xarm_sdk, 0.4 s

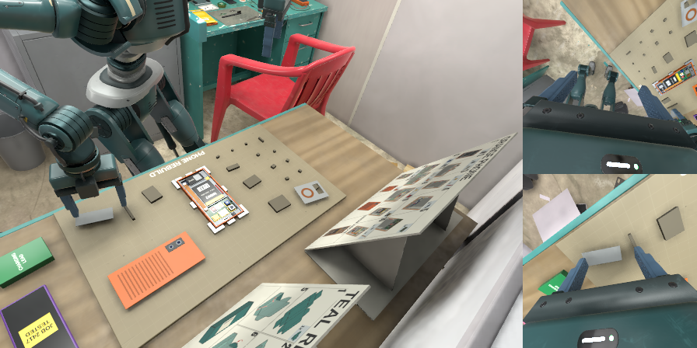R 169 -505 44, 0 0 -100, 80 60 0, 83. L 414 -47 274, 0 0 -100, 0 -100 0, 110. Base. Camera 543 -834 614, -9 69 -72, 96 25 12
right.set_servo_cartesian([169.1, -505.1, 44.5, 179.8, 0.0, 127.2])
right.set_gripper_position(644)
left.set_servo_cartesian([413.9, -47.5, 273.6, 179.9, 0.0, 0.1])
left.set_gripper_position(850)
base.move(0.0, 0.0, 0.0)

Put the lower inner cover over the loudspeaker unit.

right.set_servo_cartesian([159.0, -517.1, 31.8, 180.0, 0.0, 126.1])
left.set_servo_cartesian([414.1, -47.6, 273.1, 180.0, 0.0, 0.1])
